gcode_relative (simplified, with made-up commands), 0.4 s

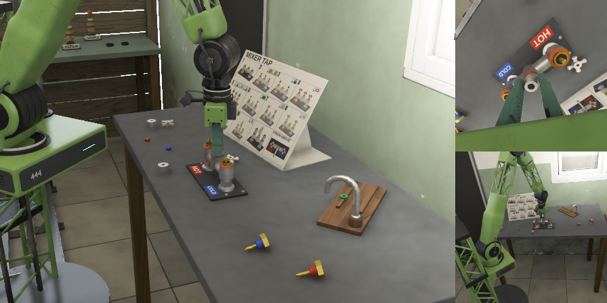R 624 105 74, 0 0 -100, -39 92 0, 28. Base. Camera 1212 -977 616, -42 81 -40, 89 46 0

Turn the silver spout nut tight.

G91 G1 X0.0 Y0.0 Z0.0 A0.0 B0.0 C0.0 S43.4
